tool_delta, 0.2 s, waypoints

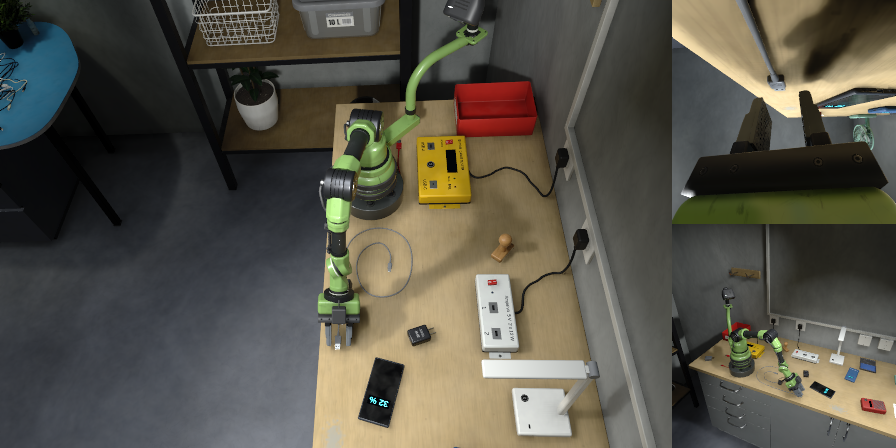R -116 1229 523, -8 76 -65, 99 10 -1, 34. Camera 1265, -8 82 57, 100 10 0

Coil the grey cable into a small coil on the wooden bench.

R508501509500500500501
